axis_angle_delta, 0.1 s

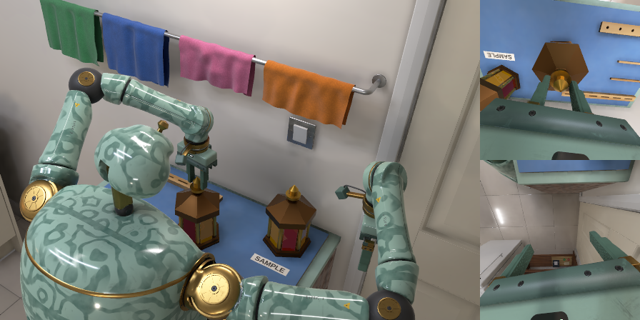R 410 -434 274, 0 -1 -100, 98 20 0, 110. L 440 77 226, 0 0 -100, 13 99 0, 38. Base. Camera -446 -561 1119, 70 39 -60, 52 -86 4

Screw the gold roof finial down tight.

right position: 0.0 0.0 0.0
left position: 0.1 0.0 -0.1; rotation: 0.15 0.05 -0.99 0.1; gripper: 2.1
base: 0.0 0.0 0.0
